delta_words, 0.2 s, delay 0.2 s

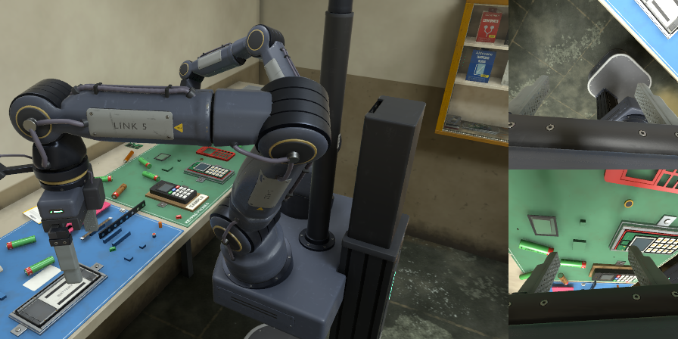R -236 597 1286, -12 85 -51, 98 1 -22, 87. L -261 419 497, 0 100 0, -13 0 99, 110. Base. Camera 1535, 0 49 87, 100 -1 0

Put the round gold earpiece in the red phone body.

R right 46 down 27 near 1 tipaway 17 ccw 39 tipleft 2 close 6 L near 1 tipaway 0 B500500500
